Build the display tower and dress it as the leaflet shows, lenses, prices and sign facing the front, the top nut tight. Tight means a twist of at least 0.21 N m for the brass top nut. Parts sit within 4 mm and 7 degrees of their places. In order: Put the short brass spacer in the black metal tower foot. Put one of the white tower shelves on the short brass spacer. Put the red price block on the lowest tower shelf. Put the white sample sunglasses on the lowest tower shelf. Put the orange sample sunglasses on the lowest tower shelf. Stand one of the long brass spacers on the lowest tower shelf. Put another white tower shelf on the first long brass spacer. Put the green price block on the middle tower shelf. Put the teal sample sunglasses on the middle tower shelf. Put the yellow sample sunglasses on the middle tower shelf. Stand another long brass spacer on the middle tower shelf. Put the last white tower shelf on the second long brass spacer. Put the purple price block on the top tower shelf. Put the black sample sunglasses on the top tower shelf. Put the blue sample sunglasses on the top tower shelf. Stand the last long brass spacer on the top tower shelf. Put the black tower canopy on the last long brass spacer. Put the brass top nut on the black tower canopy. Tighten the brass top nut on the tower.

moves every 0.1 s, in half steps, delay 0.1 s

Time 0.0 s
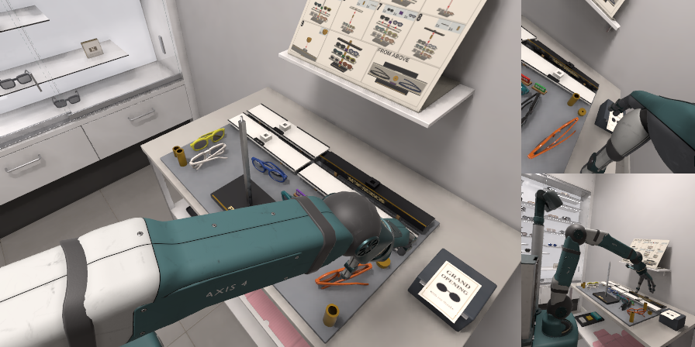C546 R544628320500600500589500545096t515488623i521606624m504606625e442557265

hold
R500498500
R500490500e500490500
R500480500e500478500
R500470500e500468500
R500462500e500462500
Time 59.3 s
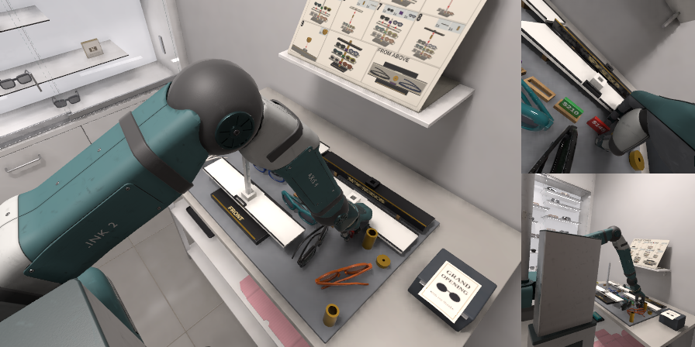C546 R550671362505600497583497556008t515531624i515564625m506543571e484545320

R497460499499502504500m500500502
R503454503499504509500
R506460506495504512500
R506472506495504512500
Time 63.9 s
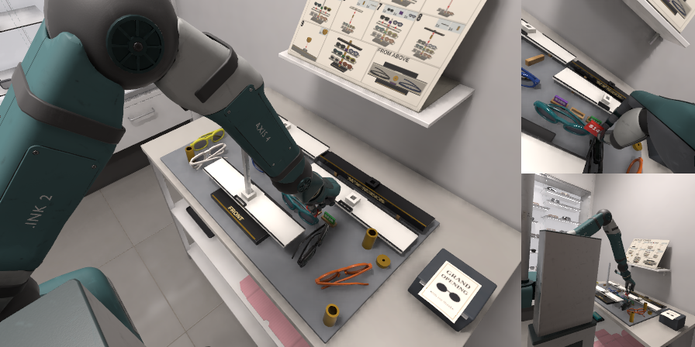C546 R523649366493600506587504550000t515539624i516555626m507544566e465522317

R377494523508492506500
R378498527510490505500
R387506534510490505500
R398510541508490506500
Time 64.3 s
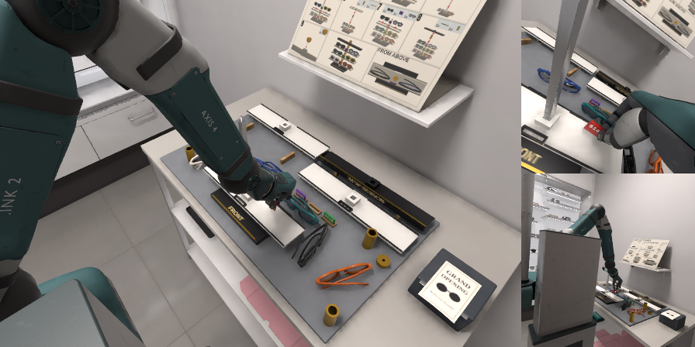C546 R498647371490599512584502555000t515539624i516555626m507544566e454516319

R425512541506492506500
R454512532506494504500
R475508521
R487504511
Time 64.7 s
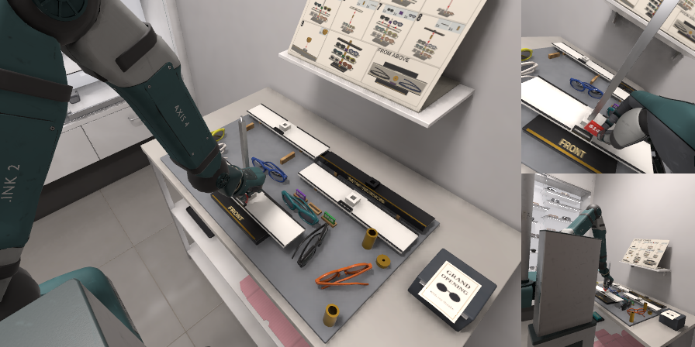C546 R482649378486598516580502560000t515539624i516555626m507544566e450516324

R496500506
hold
hold
hold
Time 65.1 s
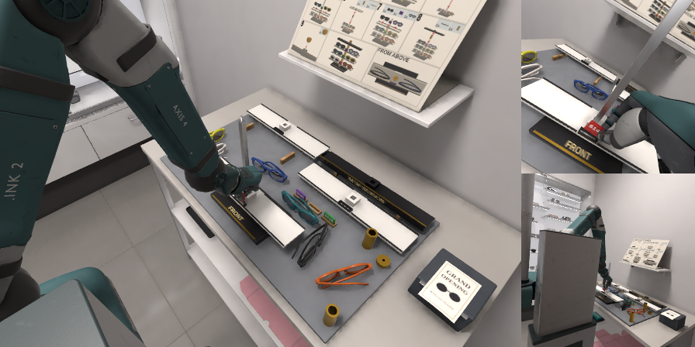C546 R481650379485597517580502560000t515539624i516555626m507544566e449517325

R496504501508502498500
R495508504511502496500
R497510503508502498500
R498512501504500499500
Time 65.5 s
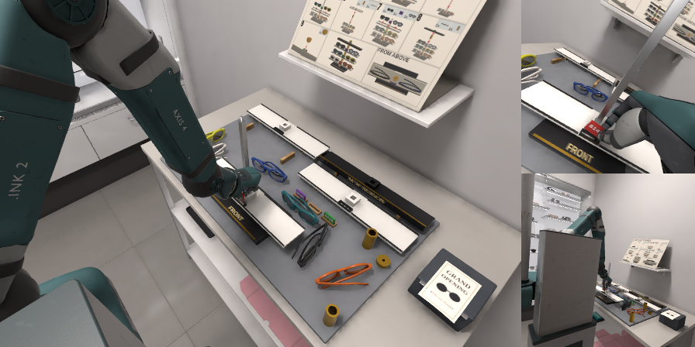C546 R480651380487597522581498559000t515539624i516555626m507544566e450518326

R499510498
R499508498
R500506500
R500504500
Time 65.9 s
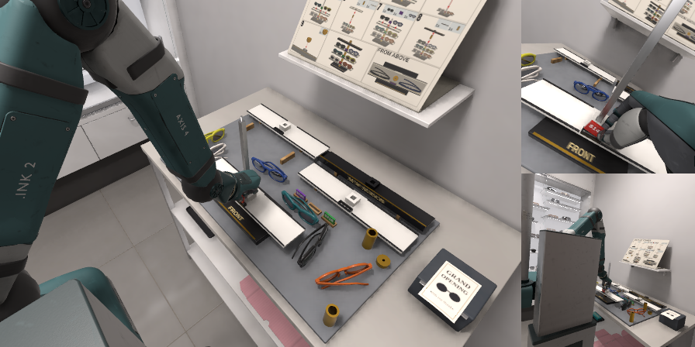C546 R480653380488597522581496559000t515539624i516555626m507544566e451520328

R502504499500500500500
R501504497
R502506499
R500508500
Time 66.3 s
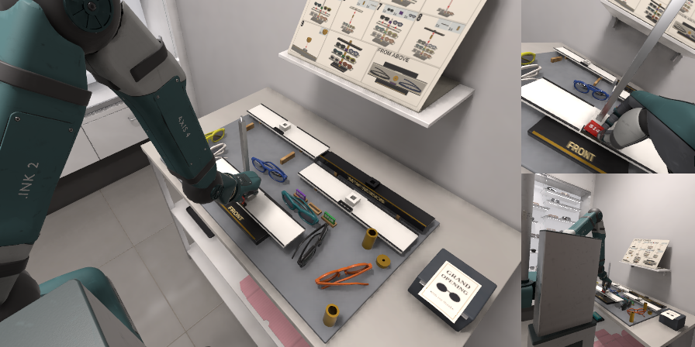C546 R481654380488597522581496559000t515539624i516555626m507544566e451520328

hold
hold
hold
R499500498t500503499i501496499
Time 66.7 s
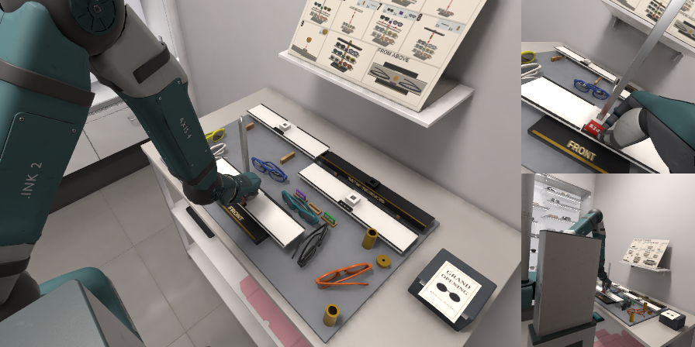C546 R481655380488597522581497559000t515539624i516555626m507544566e452521329

R497498497t500499500i500499500
R497494497t500498500i500502500
R497492497t500496500i499504500
R497482499t500495500i499506500m500500502
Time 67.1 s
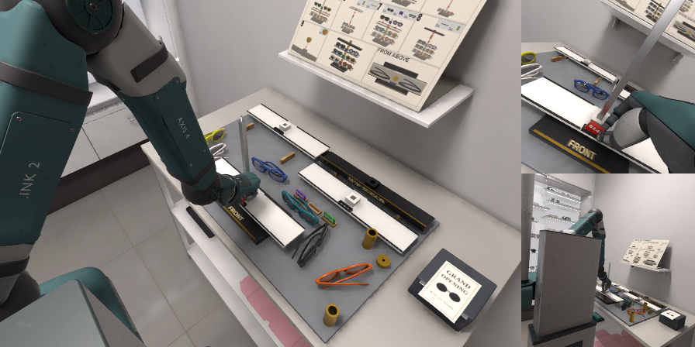C546 R480654379488597522581496559000t515537625i516556626m507544566e451520328

R497472499m500498504
R490460489499496496500t500498500i500502500m500498504
R483454478498492494500m500499504
R477462474498490492500
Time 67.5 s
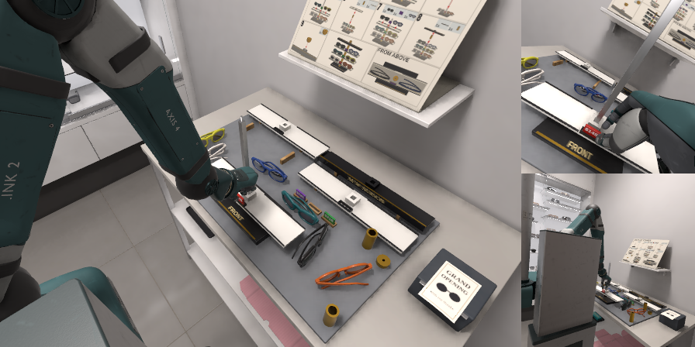C546 R479647378489597522579495561003t515533624i516561626m507542570e448516324

R478474478498492492500m500500502
R487488487499494496500m500500502
hold
R498500501500500500500m500501502
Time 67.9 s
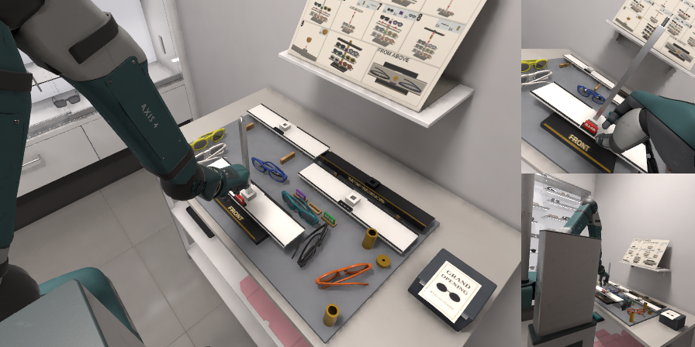C546 R475642373492598520576493565003t515533624i516561626m507542572e443511318

hold
hold
B506500500
B515500500
B526500500
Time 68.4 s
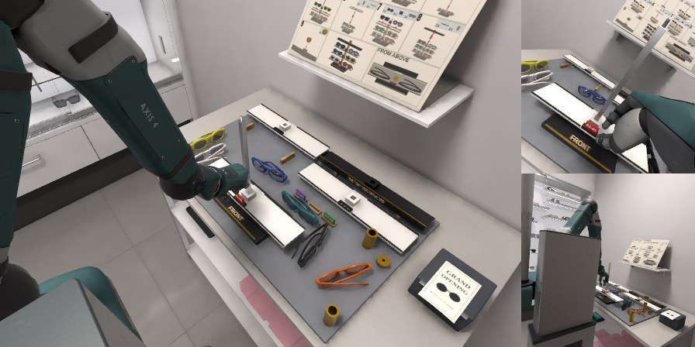C546 R474642375492597521576493565004t515533624i516561626m507543574e443511319

B536500500
R501500502 B546500501
B554500501
B560500501
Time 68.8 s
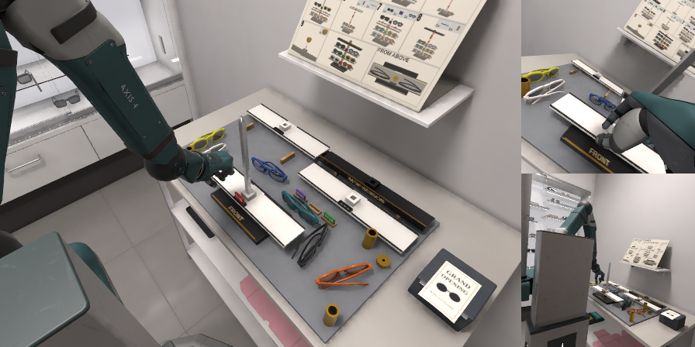C546 R463642388492597521576493565004t515533624i516561626m507543574e433511330

B564500500
B566500500
B567500501
B566500501
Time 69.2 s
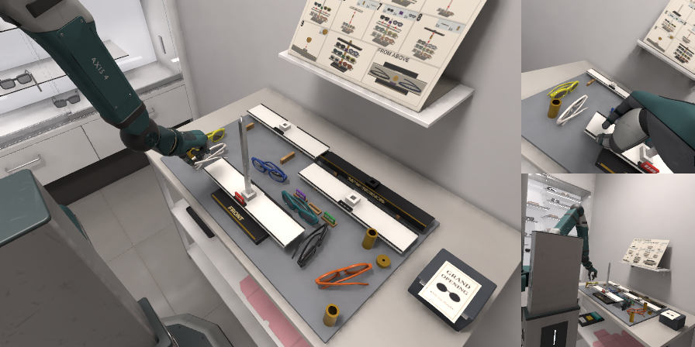C546 R445642409492598520576493565004t515533624i516561626m507543574e416511351

B563500501
B558500500
B551500500
B543500500
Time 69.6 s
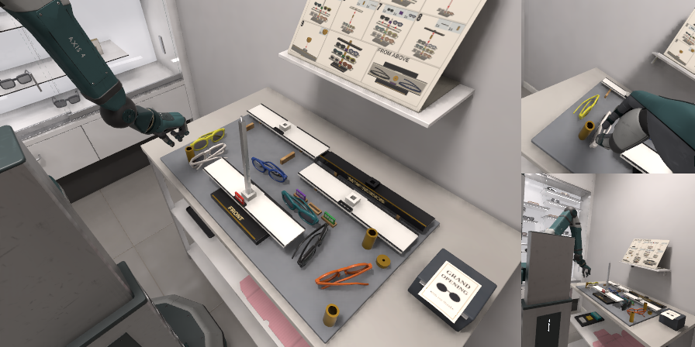C546 R428642430492598520576493565004t515533624i516561626m507543574e398511372

B534500501
B524500500
B513500500
hold
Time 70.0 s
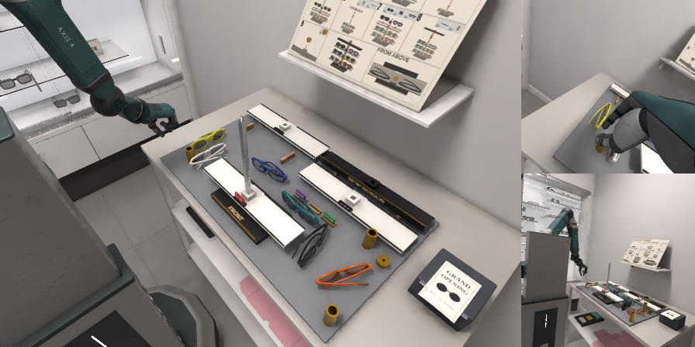C546 R419642440492598520576493565004t515533624i516561626m507543574e388511383

hold
hold
hold
hold
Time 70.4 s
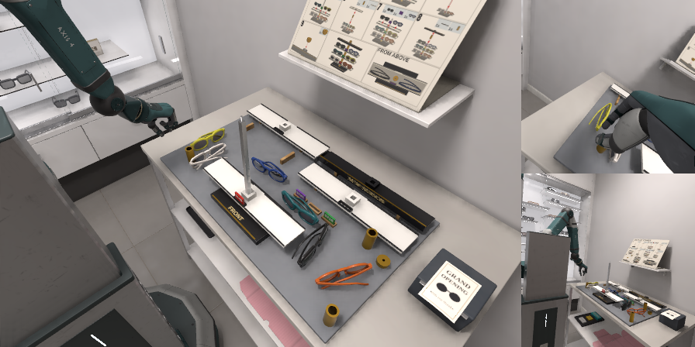C546 R419642440492598520576493565004t515533624i516561626m507543574e387511384

Rt500495501i500507501m499500505
Rt500482502i499521502m499504521
R500500500t500466501i502531501m497525542
Rt500462498i505536497m496548543
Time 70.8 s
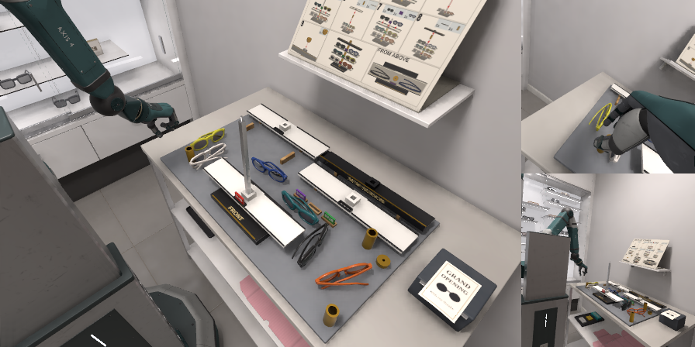C546 R419642440492598520576493565021t515523626i515574628m506544588e387511384

Rt500471496i506526496m498557528
Rm501535511
Rm502519501
Rm501508500
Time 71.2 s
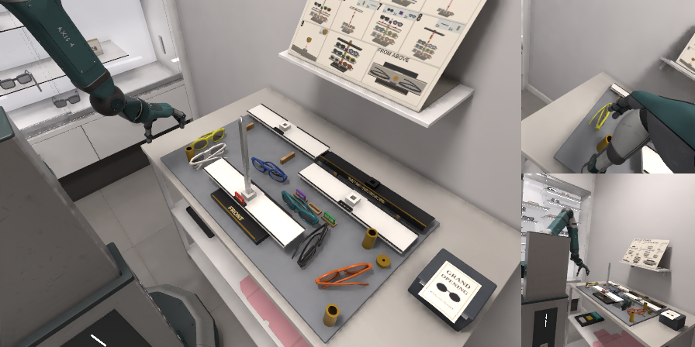C546 R419642440492598520576493565096t515489623i521605624m504599626e387511384

hold
hold
hold
hold
R504504501496492493500t500508502i500494502m500496500
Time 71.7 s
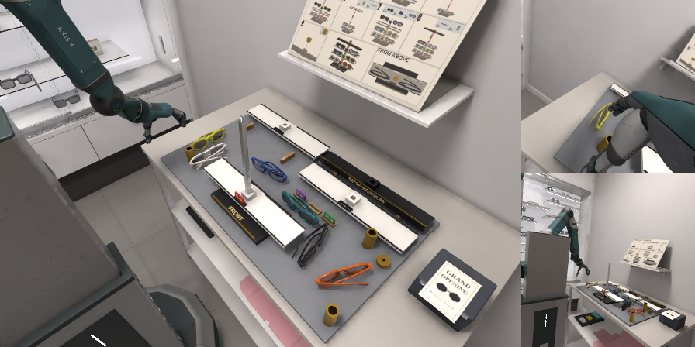C546 R419642440492598520576493565096t515488623i521606624m504606626e387511384

R511508503491480484500t500518502i500484502m500488500
R520514502483468474500i500485501
R526518502478456465500t500512500i500490499m500489499
R530522503473448456500t500510500i500492499m500489500
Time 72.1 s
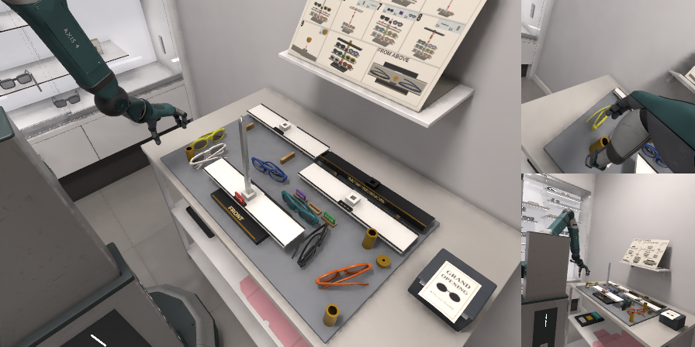C546 R422645440503599510561490578073t515504625i521590626m504595626e389512385

R532526502470444453500t500511500i500489500m500488500
R530524503473448456500t500512500i500488500m500488500
R525522500476456464500t500510500i500488500m500488500
R518516498483468474500t500507500i500495500m500489500
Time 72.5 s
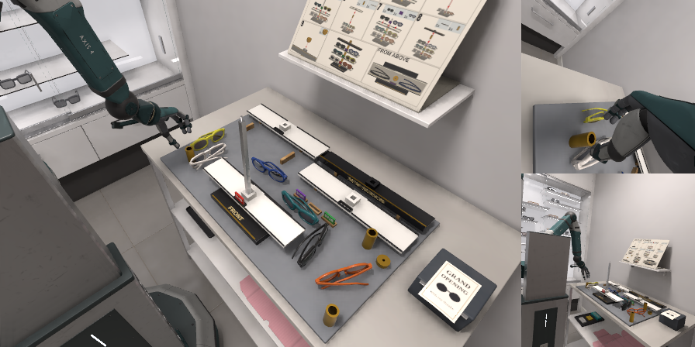C546 R430650440534594497523494597048t515517625i521578625m504581625e393516390

R510510499490480482500t500502500i500495500m500495500
R506504500495490491500t500499500i500499500m500499500
R503500501497496497500t501503499i500496499m500499499
R500500500t500500499i500499500m500499500
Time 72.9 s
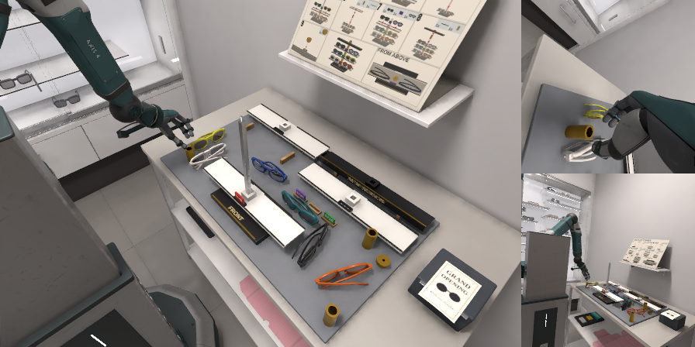C546 R433652440545589496510500600038t515520625i521573625m504574625e395518392

R500500500t500504499i500497500m500498500
Rt500505499i500497500m500498500
hold
R500502500t500499501i500502500
R499514498
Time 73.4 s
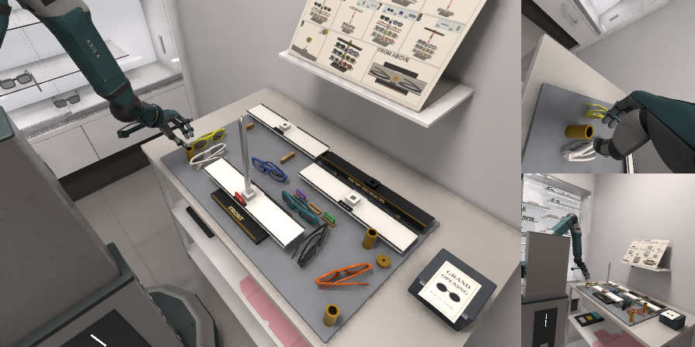C546 R433652440545589496509500600029t515526623i521569625m504571625e395518392

R499528498
R498538501
R498542501
R500536500
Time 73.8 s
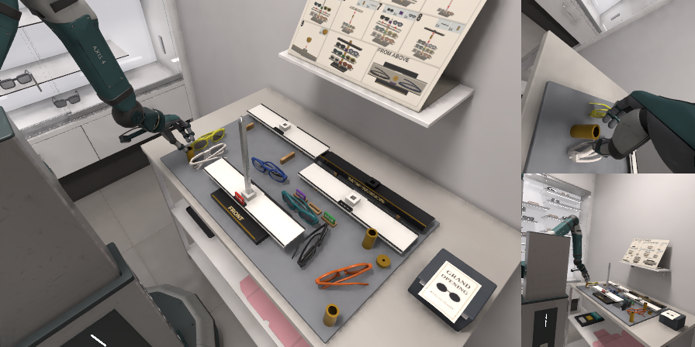C546 R433657439545589496509500600034t515523625i521572625m504571625e397522396

R500526500
hold
R498504501
hold
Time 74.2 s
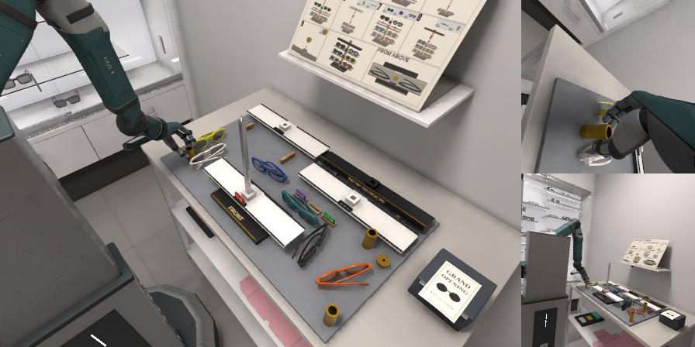C546 R433663439545589496509500600034t515523625i521572625m504571625e400527399

Rt500506500i500496500m500496500
hold
Rt500506500i500496500m500496500
Rt500500499i500495500m500496500
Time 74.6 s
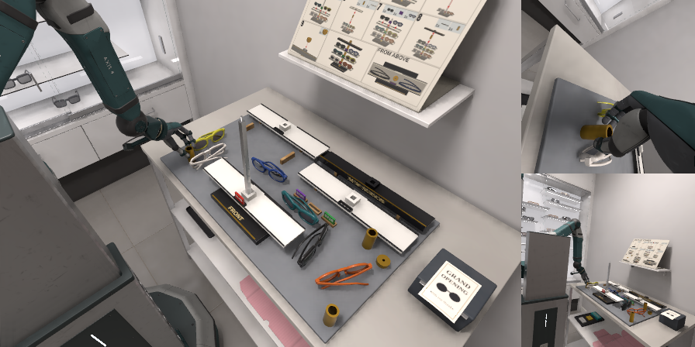C546 R433663439545589496509500600026t515527625i521568625m504568625e400527399

Rm500496500
Rt500499500i500495500m500496500
Rt500499500i500501500m500496500
Ri500499500m499500500
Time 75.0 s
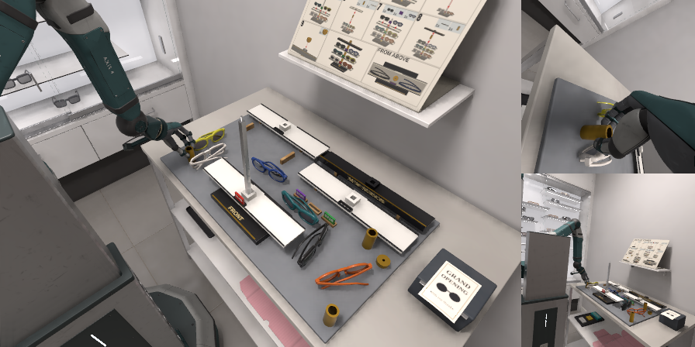C546 R433663440545589496509500600023t515526624i521564626m504564625e400527399

Rt501508498i500495498m500499499
Rt501515496i500490497m500497498
Rt501514497
Rt501512497m500496499
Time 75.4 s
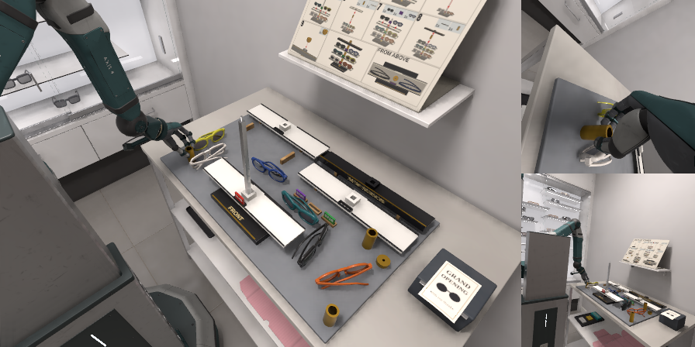C546 R432663440545589496509500600020t515528624i522563625m504563625e400527399

hold
hold
R500484500i499492498
R497468499
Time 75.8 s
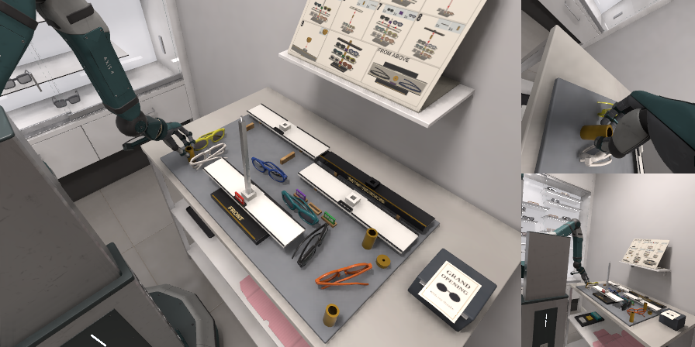C546 R432663439545589496509500600020t515528624i522563625m504563625e400527399

R484464497500496500500
R465470495500494500500
R448480494502490499500t501513497i499491497m501495498
R439490492502488499500t501515496i499489497m501494498
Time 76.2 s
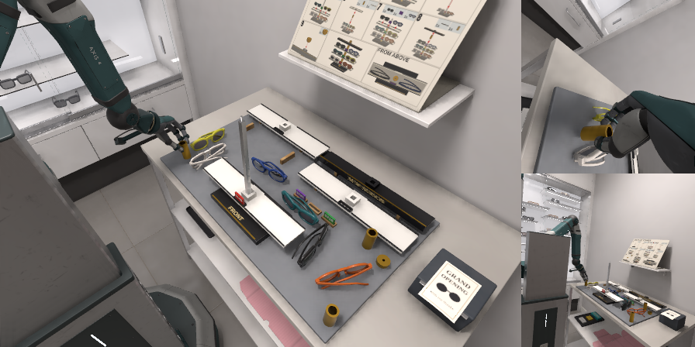C546 R427656439545589497506500600020t515528624i521563625m504563625e395521396

R449498493500490500500t501517495i499488496m500493497
R467500496500492500500
R480500498
R489500499
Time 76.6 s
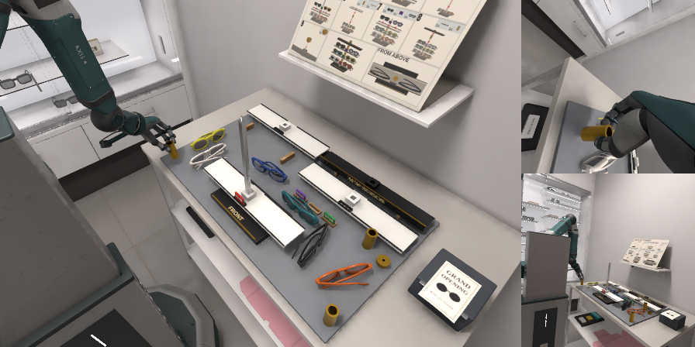C546 R418655438546589501499499600019t515528624i521562625m503562625e391520396

hold
hold
hold
R500504500499504504500
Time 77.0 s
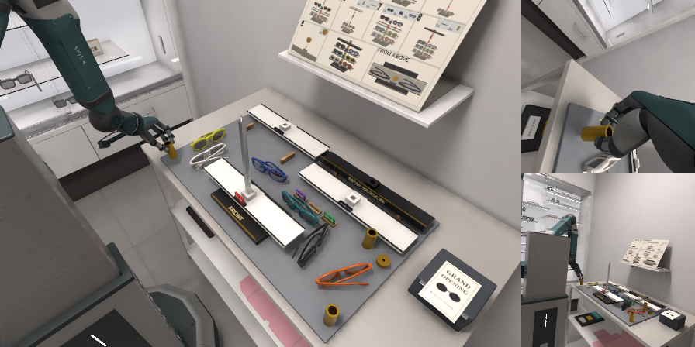C546 R417655438545589501499499600019t515528624i521562625m503562625e390520396

R500508500499510511500
R503510501500512513500
R503512501502512512500
R502516499
